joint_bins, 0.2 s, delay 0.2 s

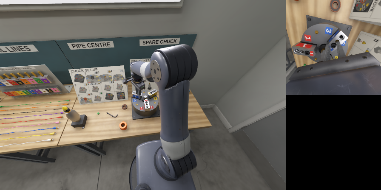R joints -18 33 84 0 64 -103, 498 139 153, -1 0 -100, 86 51 -1, 24. Torso joints 538. Base. Head -5 50. Camera 18 147 699, 64 -6 -77, -9 -100 0

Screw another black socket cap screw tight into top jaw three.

128 129 127 127 129 118 0 128 128 128 128 128 128
